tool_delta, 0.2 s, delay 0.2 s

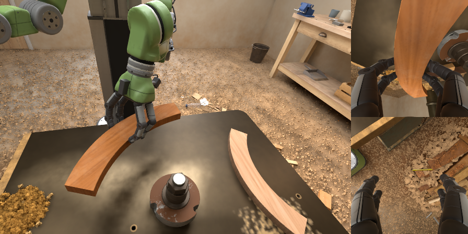R -648 348 277, 12 97 -21, -34 -16 -93, 126, tips 18 -74 147, 18 74 147, -18 74 147, -18 -74 147. L -91 348 339, -20 94 -28, 82 1 -57, 56, tips 18 38 146, 18 -34 146, -18 -35 146, -18 37 146. Camera 503, 7 65 75, 99 -10 0

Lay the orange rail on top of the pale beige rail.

R500500500500500500500 L543585464491500477485t500477494i500535488m500537488r500462487
